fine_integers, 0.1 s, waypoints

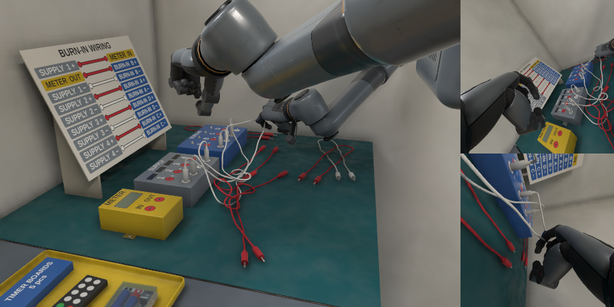R 448 -390 71, 3 -73 -69, 92 -24 30, 7, tips 18 30 108, 25 62 109, 6 44 75, -13 41 67. L 503 120 260, 30 -33 -90, -63 64 -45, 7, tips 17 -30 108, 25 -63 109, 6 -44 75, -13 -40 66. Base. Camera 253 762 424, 26 -90 -35, -96 -28 0
44845,-38999,7120,19824,13396,-5431,671,1759,2989,10781,2532,6220,10941,560,4401,7511,-1313,4051,6666,50316,11992,25958,-10991,26949,-6410,720,1740,-2991,10787,2542,-6313,10909,560,-4409,7502,-1311,-4026,6648,0,0,0

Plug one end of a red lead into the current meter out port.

44953,-38694,7339,19854,13591,-5353,1460,1759,2388,10780,2637,6911,10850,560,4385,7482,-1336,4049,6677,50212,11944,25986,-11063,26936,-6401,814,1731,-2985,10787,2564,-6427,10905,560,-4394,7474,-1325,-4062,6643,8,0,-6
